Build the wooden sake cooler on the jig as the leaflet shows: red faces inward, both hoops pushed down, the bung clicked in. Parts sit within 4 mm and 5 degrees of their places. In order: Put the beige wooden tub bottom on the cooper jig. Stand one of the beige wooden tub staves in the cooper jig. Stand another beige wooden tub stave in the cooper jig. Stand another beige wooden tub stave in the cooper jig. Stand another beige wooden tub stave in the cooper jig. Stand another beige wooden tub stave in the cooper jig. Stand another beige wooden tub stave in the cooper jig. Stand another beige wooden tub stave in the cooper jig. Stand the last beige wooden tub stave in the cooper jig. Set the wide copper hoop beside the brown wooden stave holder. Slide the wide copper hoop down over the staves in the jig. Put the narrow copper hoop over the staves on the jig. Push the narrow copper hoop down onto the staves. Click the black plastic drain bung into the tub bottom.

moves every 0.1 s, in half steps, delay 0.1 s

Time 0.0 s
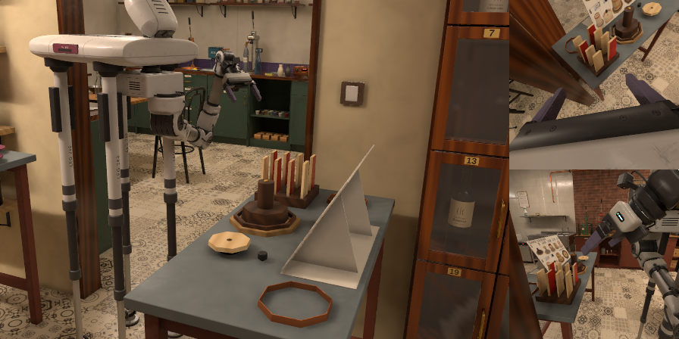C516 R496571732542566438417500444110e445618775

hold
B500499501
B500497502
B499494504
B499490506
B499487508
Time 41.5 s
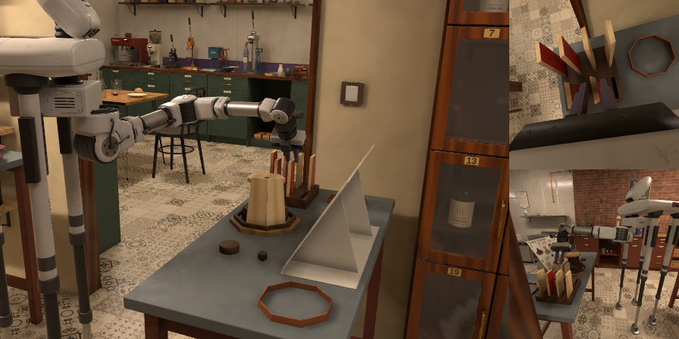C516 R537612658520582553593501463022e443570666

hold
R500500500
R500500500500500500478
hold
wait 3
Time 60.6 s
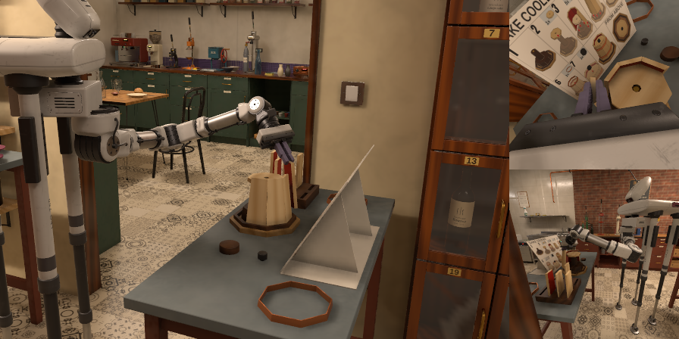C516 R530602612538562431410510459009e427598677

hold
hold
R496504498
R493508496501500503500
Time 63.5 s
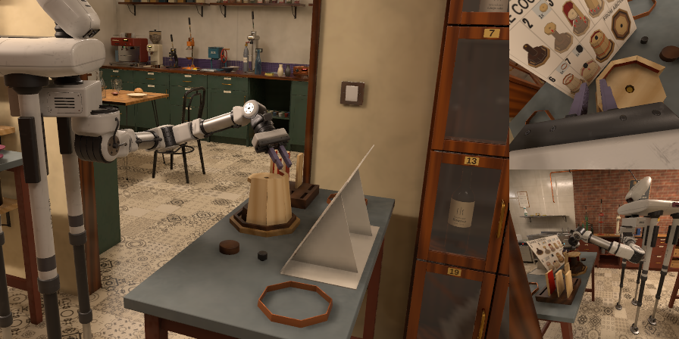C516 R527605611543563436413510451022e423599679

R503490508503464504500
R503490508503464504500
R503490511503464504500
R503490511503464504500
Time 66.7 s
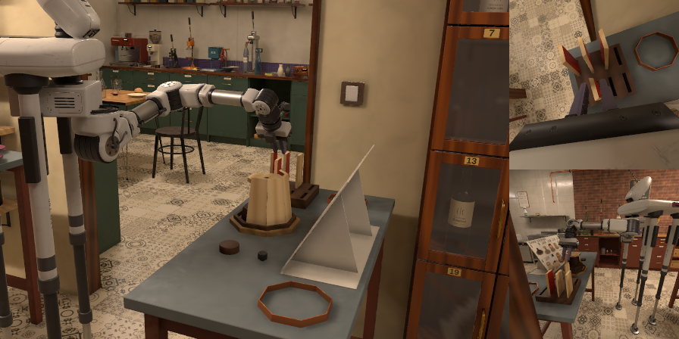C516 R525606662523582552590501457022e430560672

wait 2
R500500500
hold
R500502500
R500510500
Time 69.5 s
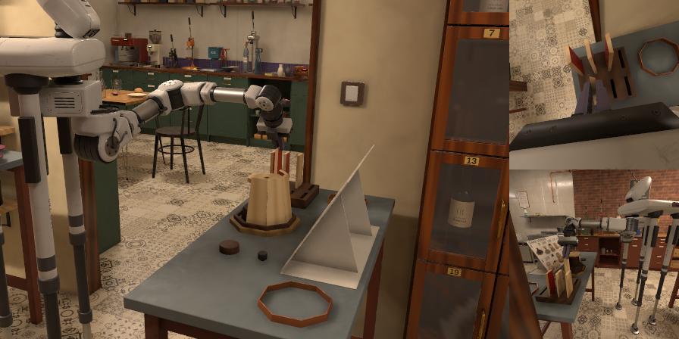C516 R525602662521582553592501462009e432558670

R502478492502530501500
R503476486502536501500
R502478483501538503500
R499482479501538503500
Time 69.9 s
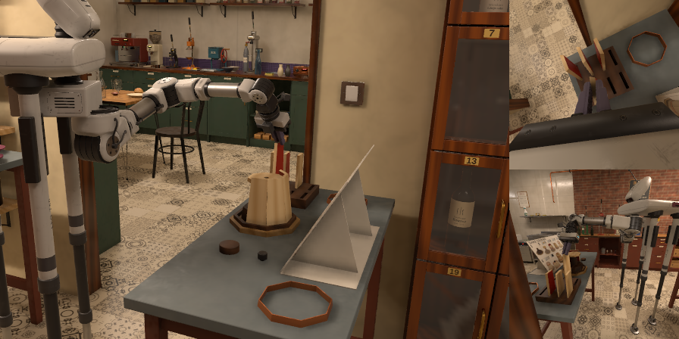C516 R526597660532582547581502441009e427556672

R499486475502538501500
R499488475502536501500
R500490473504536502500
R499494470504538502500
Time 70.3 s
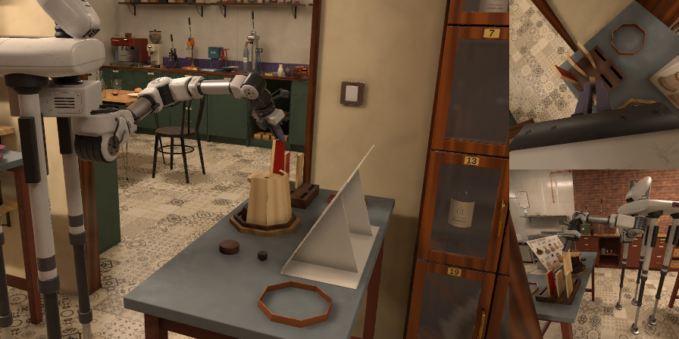C516 R526593654544582537559505419009e421557675

R499498468501538503500
R498498470501536503500
R497500467502538501500
R496504464502538501500
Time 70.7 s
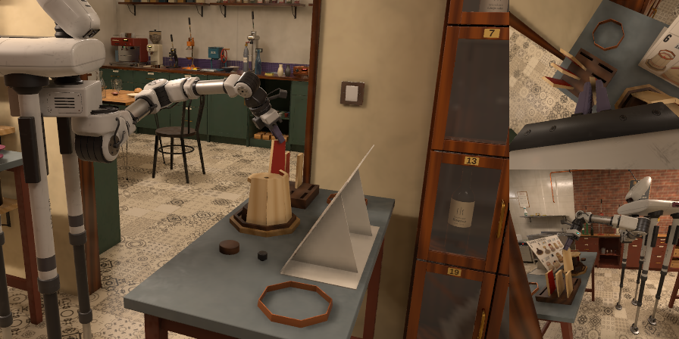C516 R525593648550582526537506407009e419559677

R494508463502536501500
R495508461503536499500
R495512457503538499500
R493516456502538501500
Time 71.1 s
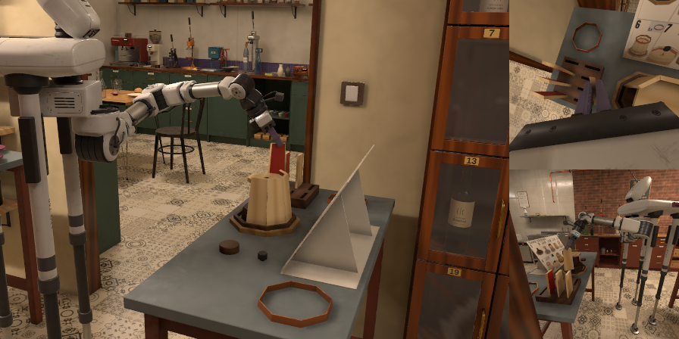C516 R524595640556582512510508401009e416563679

R491520452502538501500
R490524450502538501500
R490526450503536499500
R491526452503534499500
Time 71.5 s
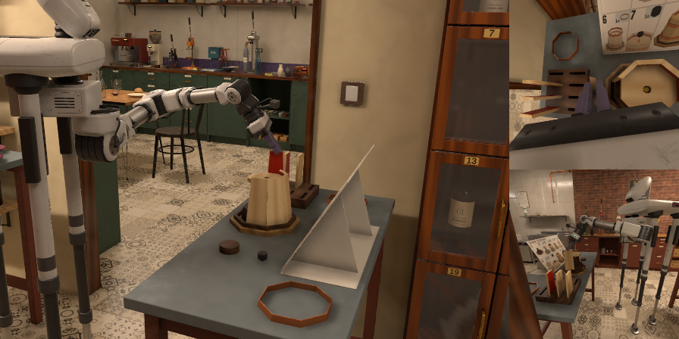C516 R522600628557582495478510403009e416570681

R491520464502528501500
R495512479500520500500
R496506491
R499502497500502500500
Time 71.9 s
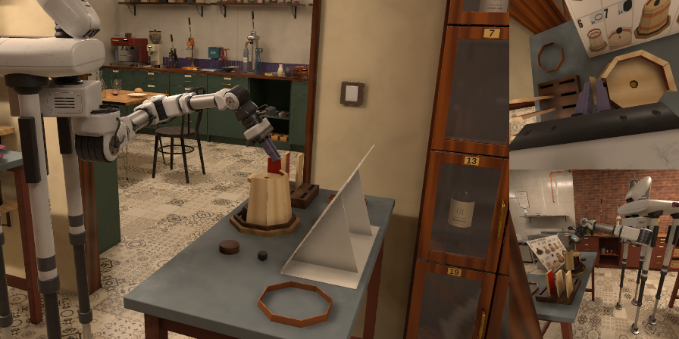C516 R521603623556582487463511408009e416573681

R500500500
hold
hold
R497504496499500502500
R496508491
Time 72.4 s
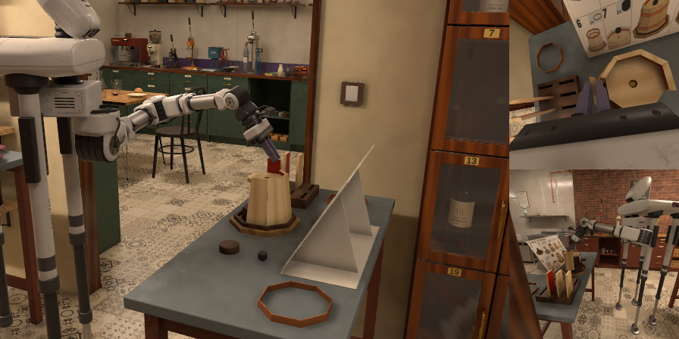C516 R521603622556582487463511408009e416573681

R496510491497500501500
R496510491
R496512494
R498514495
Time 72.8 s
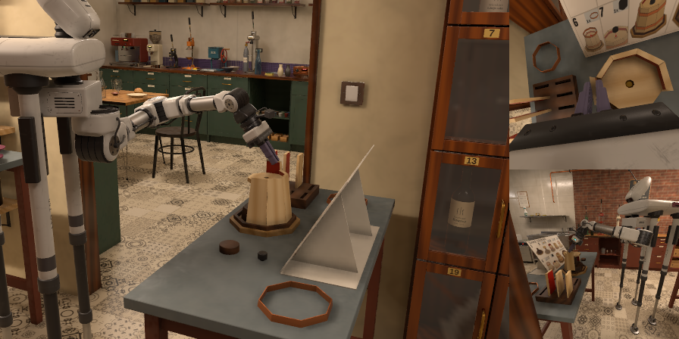C516 R520605621555582486463509407009e416574681

R499516497
R499516497502502501500
R498514499
R499512497501500498500
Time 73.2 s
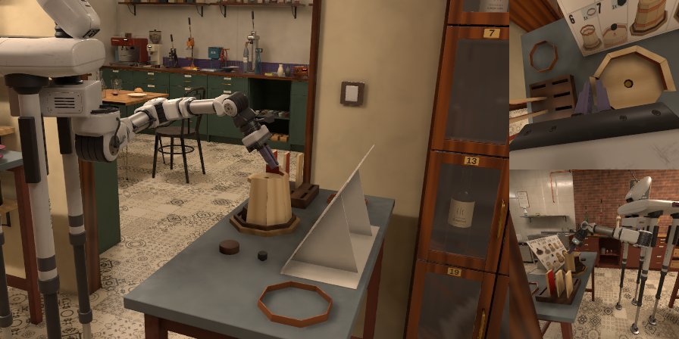C516 R519609620555583486462510408009e416576682

R500510500
R500508500
R500504500502500501500
hold
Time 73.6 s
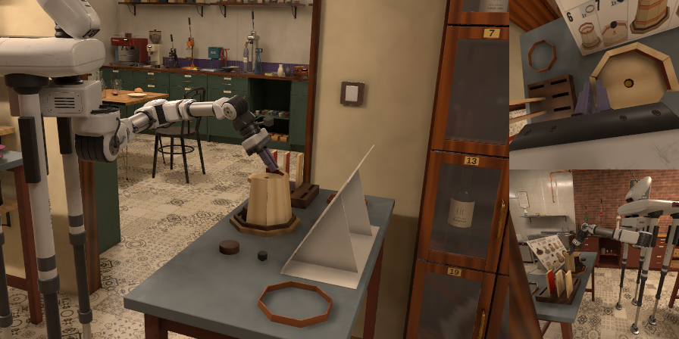C516 R519611619555582487463510408009e416576682

hold
hold
R499500502500500500513
hold
hold
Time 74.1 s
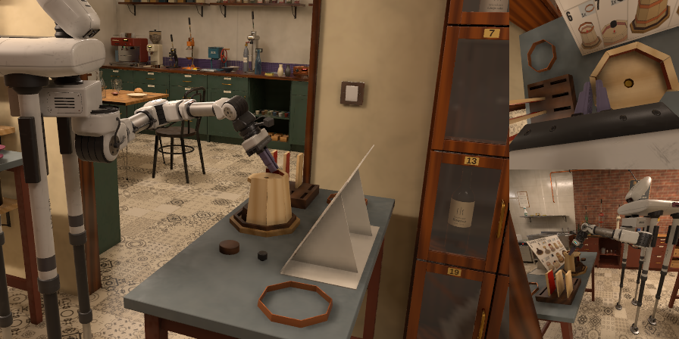C516 R519611619555582487463510408009e416576682

R500500500
hold
hold
R500492500
R500474500500498500500
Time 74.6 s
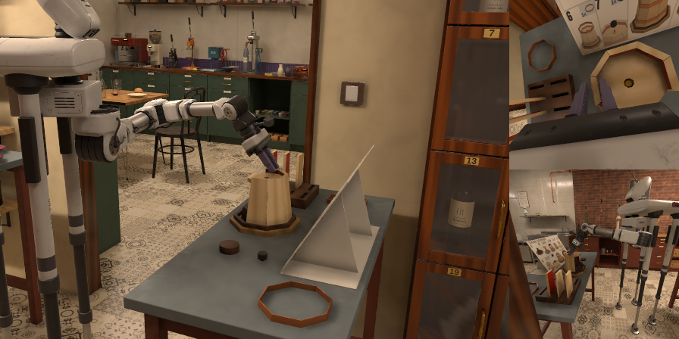C516 R519611619555582487463510408022e416576682

R500468500500492500500
R501476503498484499500
R502482510497476501500
R504476518497468501500
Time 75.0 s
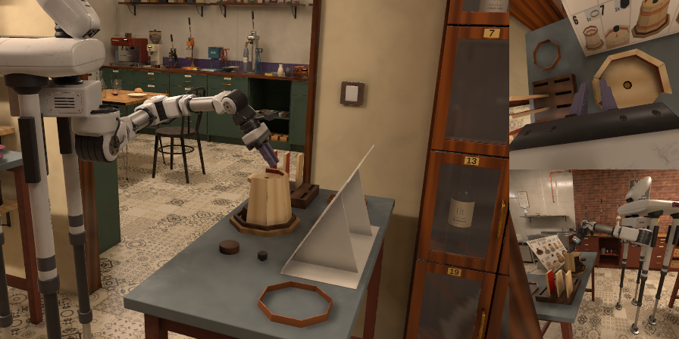C516 R519606620556582490469510406022e417573681

R507472526498464499500
R509472534498464499500
R511474544497462501500
R512480551497462501500
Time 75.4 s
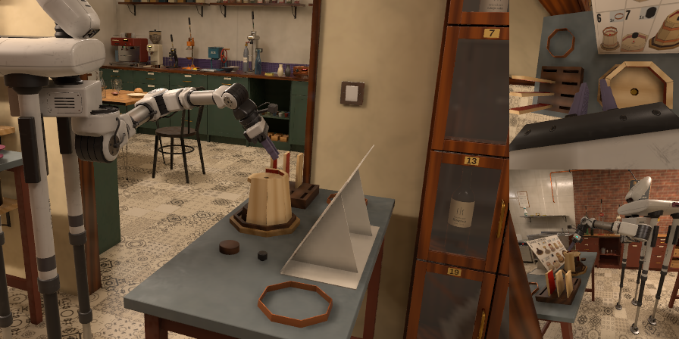C516 R521599627556582505497508400022e418565679

R513484554498462499500
R514488557498462499500
R515492559498462499500
R515498562498464499500
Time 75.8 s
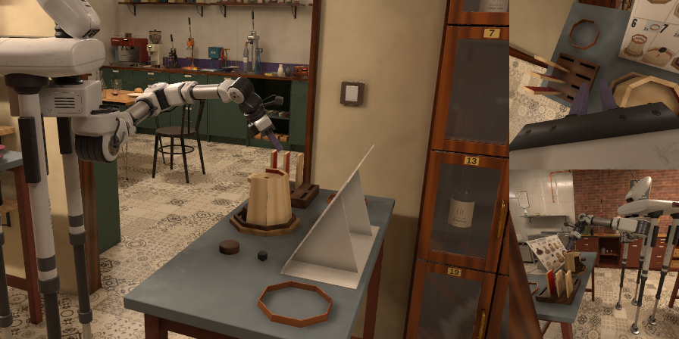C516 R524596637554582518522507403022e419561678

R515500564498464499500
R515502566498462499500
R516506569498462499500
R516510569498462499500
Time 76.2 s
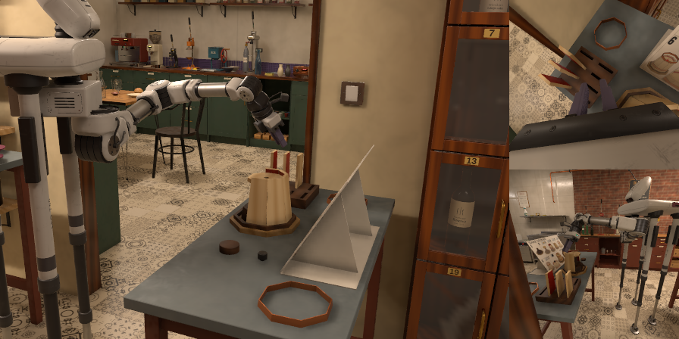C516 R527596651547583531548505413022e421559676

R515514571499462497500e518512496
R517516572499462497500e521514495
R517522576499462497500
R517522576499464497500
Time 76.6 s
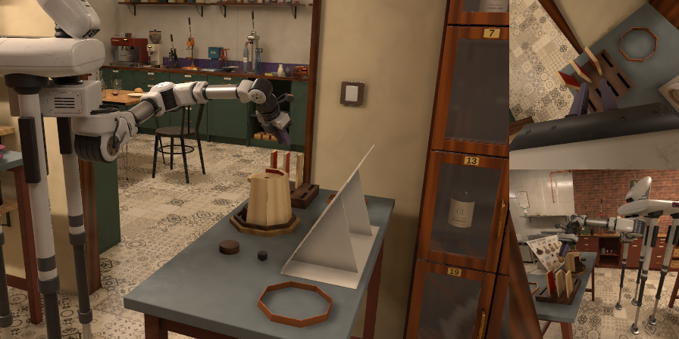C516 R530599666538583542571503430022e425561675

R516526574499464497500
R515526564499464497500
R511522548499468497500
R504516527501476498500
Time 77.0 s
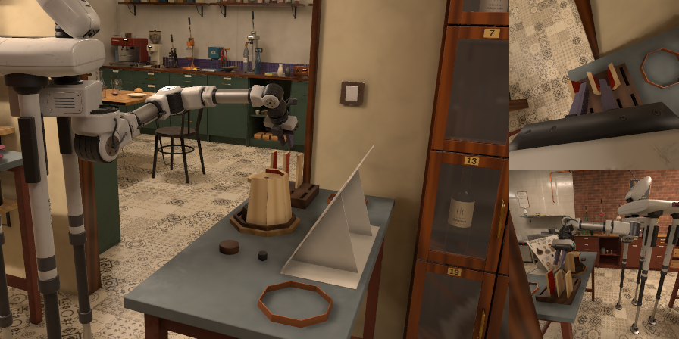C516 R534604682526582550588501452022e431564673

R501508512501486498500
R501502503500494500500
hold
hold
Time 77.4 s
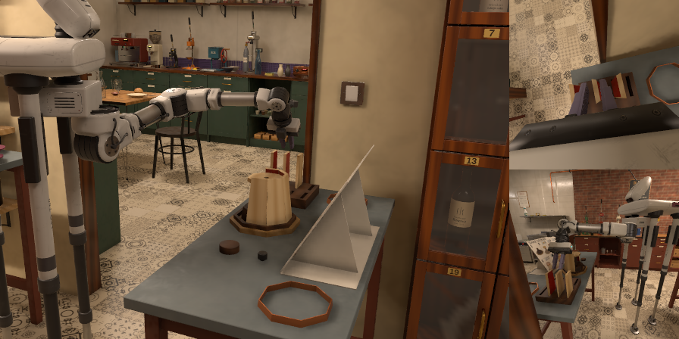C516 R534607686520582553593501463022e434565671

hold
R499508502
R499518502
R500522500
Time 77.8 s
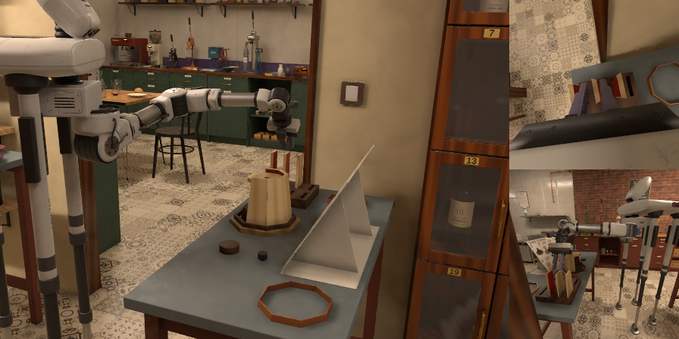C516 R534609686520582553593501463022e434566671

R500518500
R500516500
R500516500
hold
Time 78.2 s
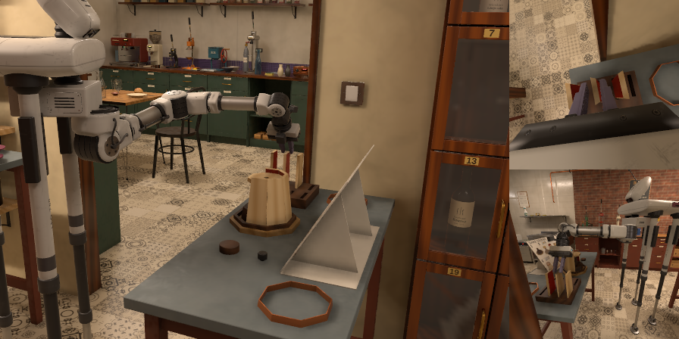C516 R534612686520582553593501463022e434567672

R500504500
hold
hold
R500500500500500500478
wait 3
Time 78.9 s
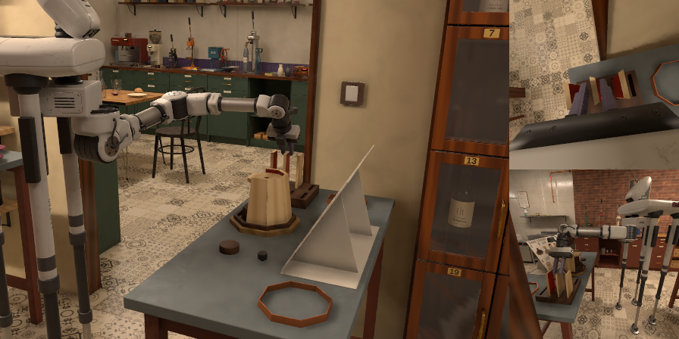C516 R534613686520582553593501463016e434568672

hold
hold
R500488500
R500468500
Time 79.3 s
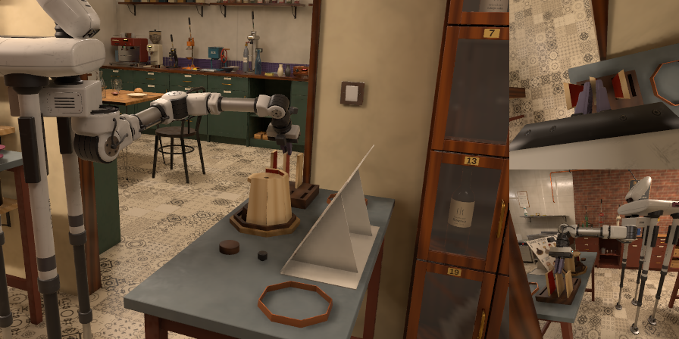C516 R534613686520582553593501463009e434568672

R498452499
R499448497
R498446495500504500500
R494448486502510501500
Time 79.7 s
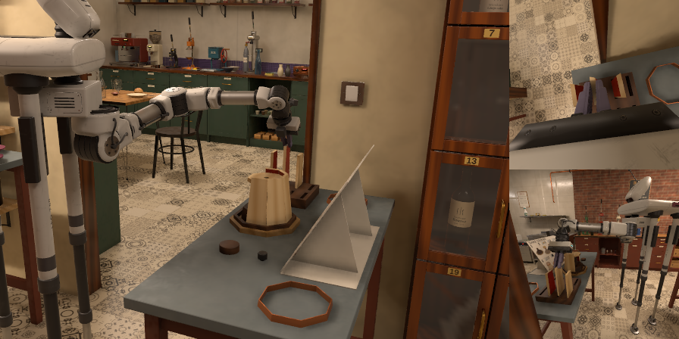C516 R534604686520582553593501463009e434563671

R482452470502518501500
R467458451501522503500
R455468434502524505500
R448482422502526505500
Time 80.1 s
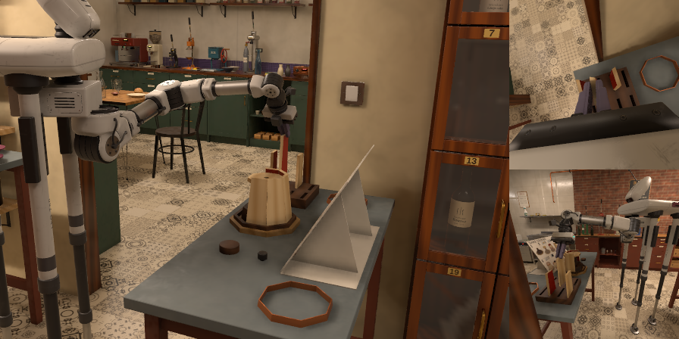C516 R530594679526582551588502452009e428558672

R444496417503530504500
R440504415503532504500
R441512413502532505500
R446518412502532505500
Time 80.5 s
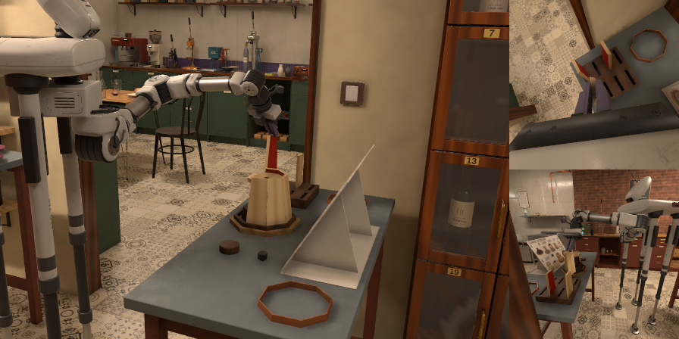C516 R518592662534582546575505435009e418555675

R452524410502534505500
R455528407503534504500
R468530405503532504500
R483530406503530504500
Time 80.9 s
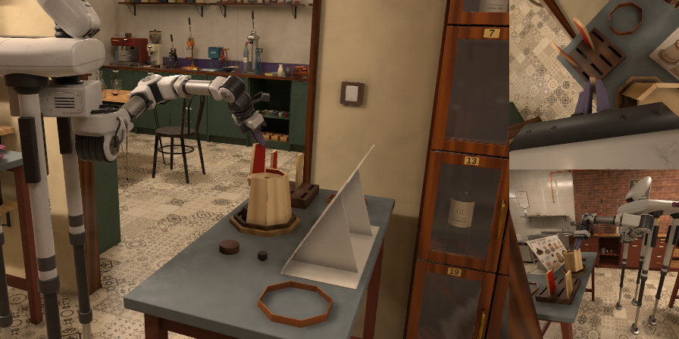C516 R508596643542582539557509418009e413555678

R497530418501524503500
R508526441502516501500
R508518466502510501500
R504508484
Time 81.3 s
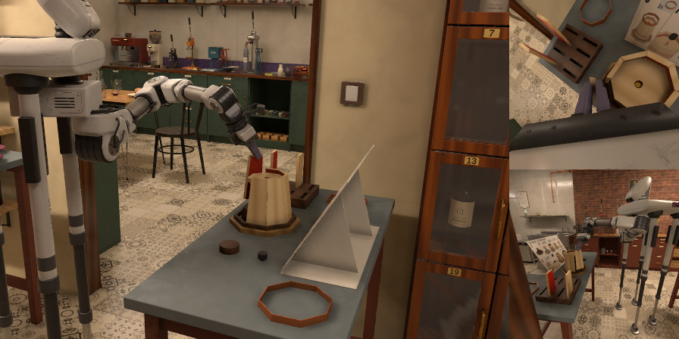C516 R507603625548582532541512409009e421556675

hold
hold
hold
R502502496498500499500
R504504493496500498500
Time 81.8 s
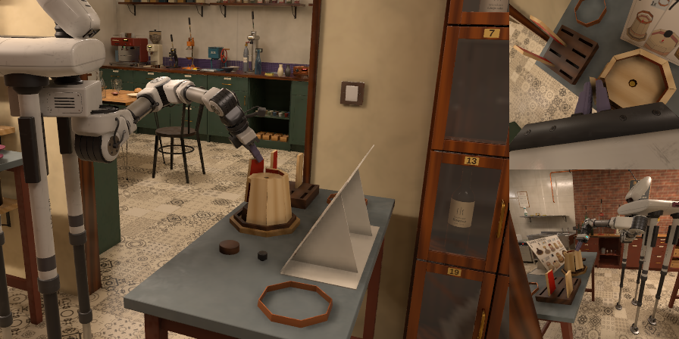C516 R507603624548582532540512409009e421556675

R504508493
R504510493498500499500
R504514493
R503516495
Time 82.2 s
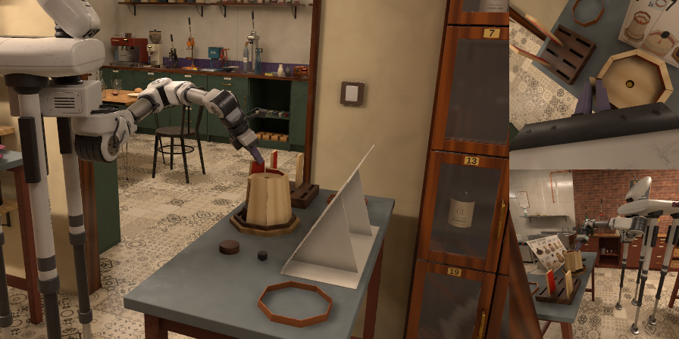C516 R508605622548582530540510409009e422557675

R502516496
R499514497502502501500
R501514498
R501514498502500501500
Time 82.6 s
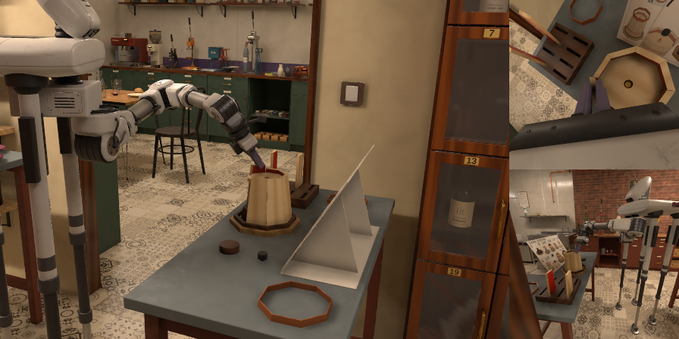C516 R508608621548582530539510409009e423559675

R500510500
R500506500
hold
R500502500
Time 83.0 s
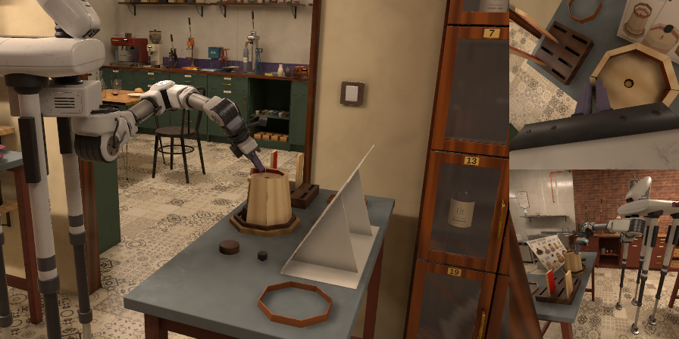C516 R508610621548582531539511409009e424559675

hold
hold
R500500500500500500513
hold
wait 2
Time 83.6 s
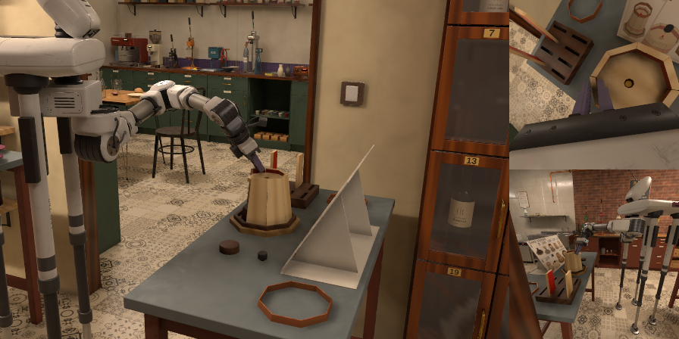C516 R508611621548582531539511409021e424559675

R500496500
R500482500
R499464502499498502500
R500454509496490503500
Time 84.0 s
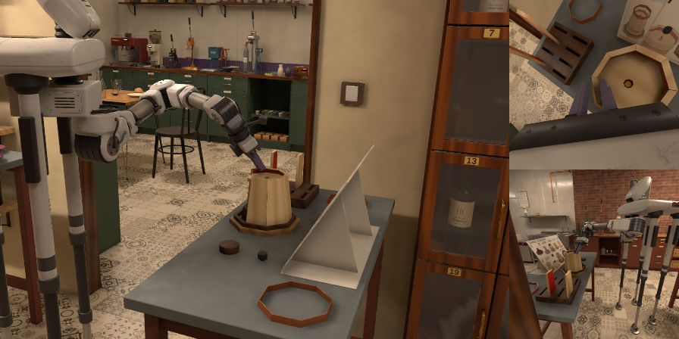C516 R508607621548582531540511409022e424558674

R502452523495480504500
R508452549492472507500
R513454574491468509500
R518464592489466508500
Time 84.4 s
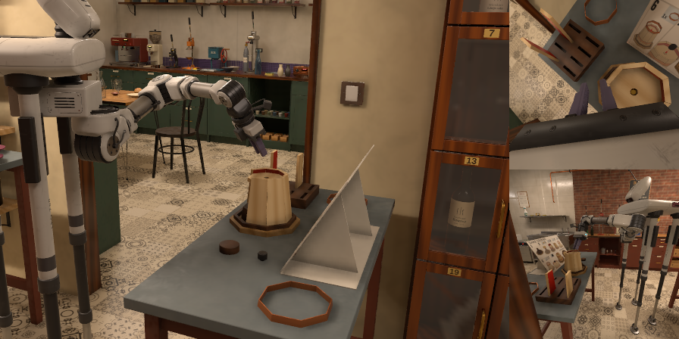C516 R509597629539586534553509416022e423554673

R520474600489466508500
R522488606490466506500e496512507
R524500607489468503500
R524514607489470503500
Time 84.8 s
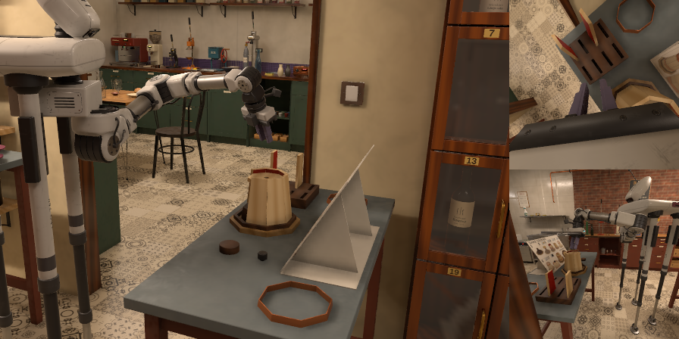C516 R514593651526590535572506431022e421554674

R525520605491472504500
R526528603492474503500
R526534599493476501500
R523540595493478501500
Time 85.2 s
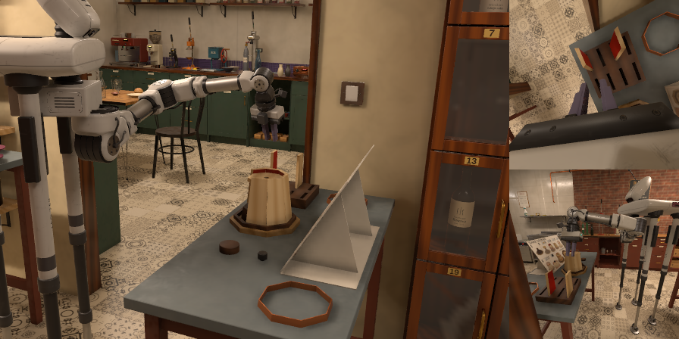C516 R519598673516593532585503448022e422559675

R521544587493478501500
R516538565494482499500
R510528537496486498500
R505514516498492499500
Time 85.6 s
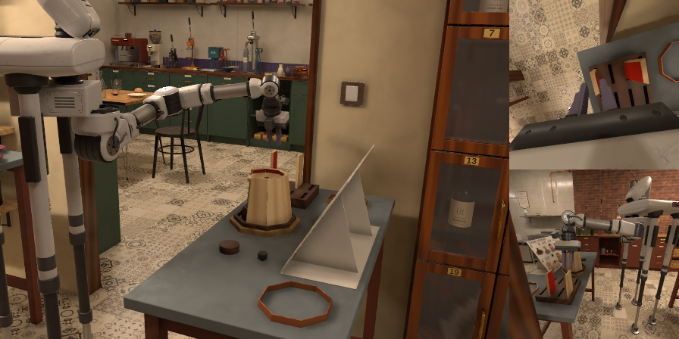C516 R523606690511595528592501461022e427564675

hold
hold
hold
R501508498
R501518498
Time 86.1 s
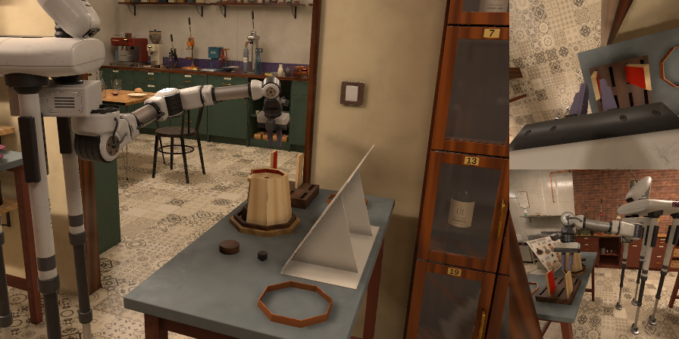C516 R523607691510595528593501463022e427565675

R501522498
R500518500
R500516500
R500514500
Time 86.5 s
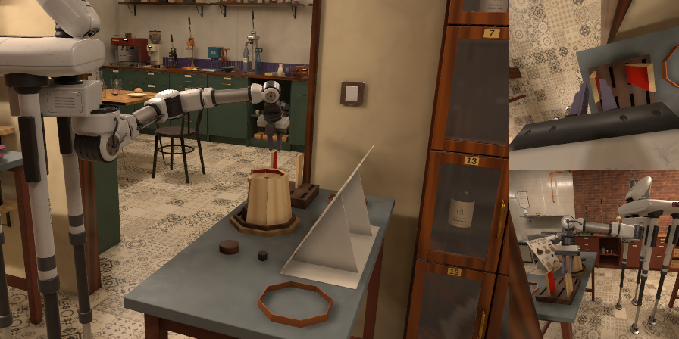C516 R523611690510595528593501463022e427567675

R500510500
hold
hold
hold
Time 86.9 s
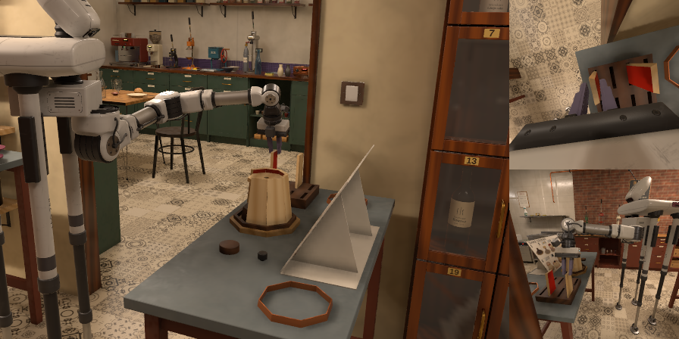C516 R523613690511595528593501463022e427568676

R500500500500498500478
hold
hold
hold
hold
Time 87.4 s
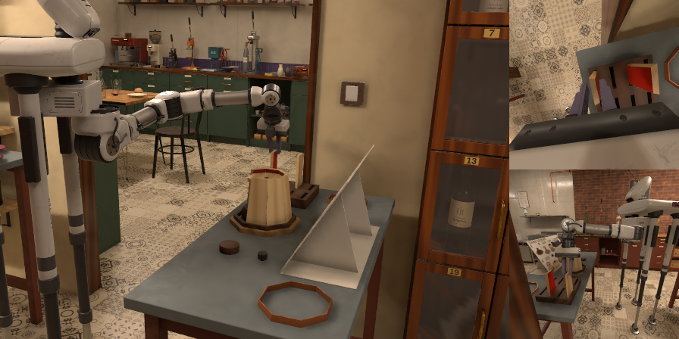C516 R523613690510595528593501464013e427568676

hold
R501488498
R501468498
R500452500
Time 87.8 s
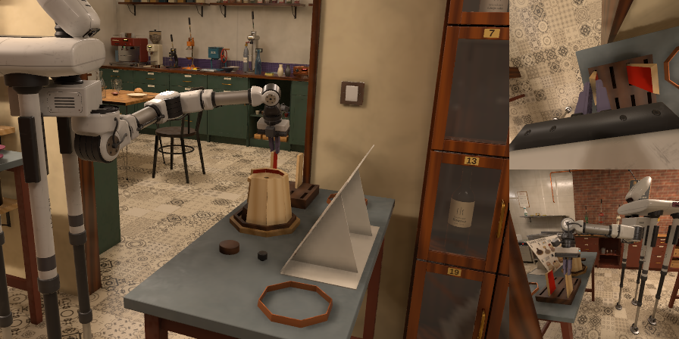C516 R523612690510595528593501463009e427567675

R498446499
R496446494
R489448486501502503500
R479458471503500504500
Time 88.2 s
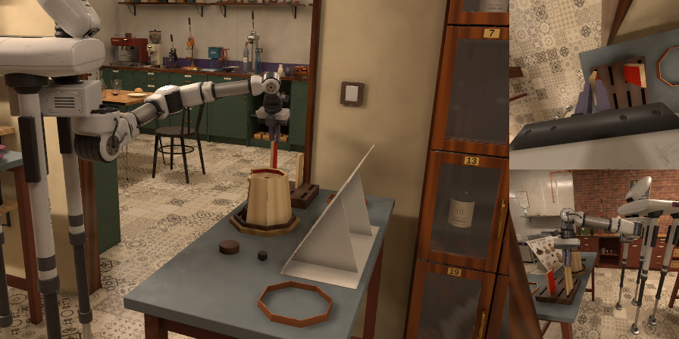C516 R523600689510595528593501463009e428561674

R467470454503500504500
R456482437502500505500
R446494425502500505500
R442504416502500505500e469496511
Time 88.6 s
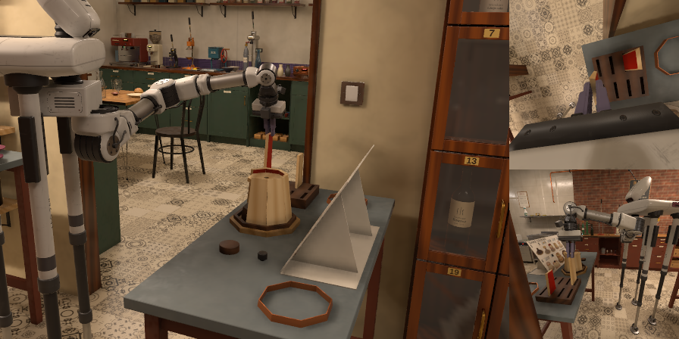C516 R516595680508595530593504463009e424557674

R440508415500500504500
R441510413499498506500
R442508412
R446506409500500504500
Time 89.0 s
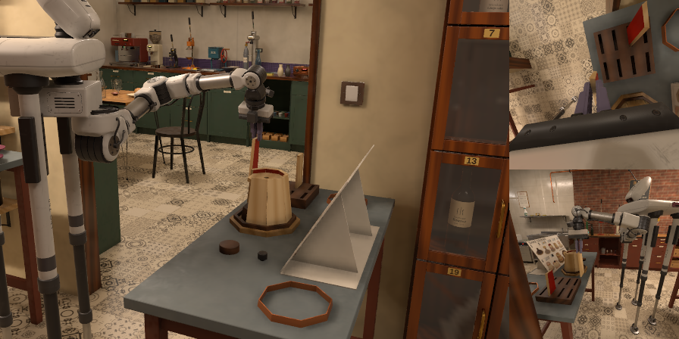C516 R504596662505595532593507463009e418556676

R448504408
R452504406500500504500
R458506402
R471506404
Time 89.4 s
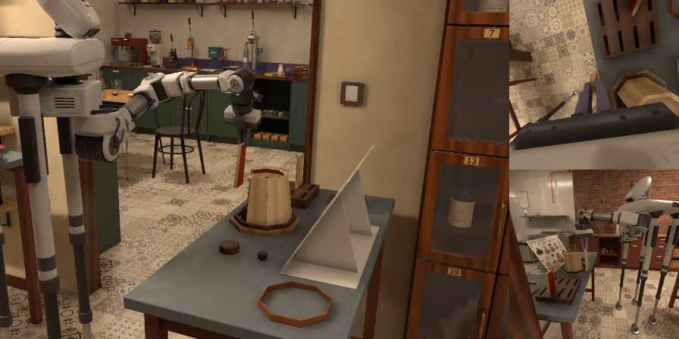C516 R492597643503595532592510463009e417553675

R486508410499500502500
R505514420e558500471
R523522433501500503500
R532526451
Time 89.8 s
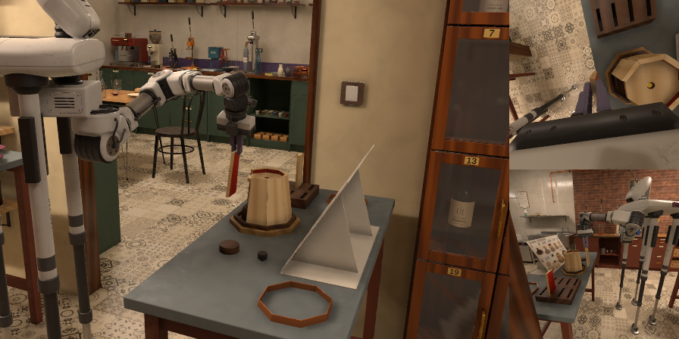C516 R490599622501594533592511463009e430551668

R534524468499500502500
R527516482
R514508491
hold
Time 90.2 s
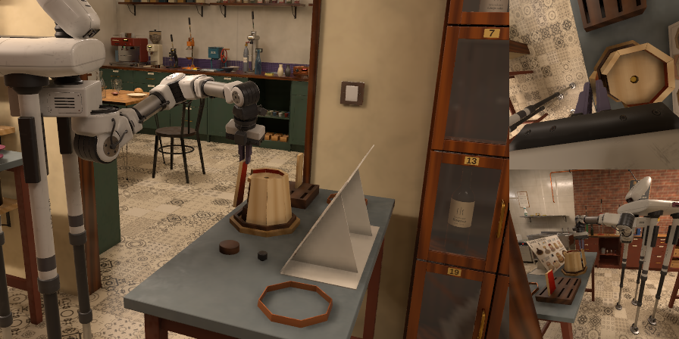C516 R496603616500594533592513464009e437552664

hold
hold
R504502500499500497500
R507504499
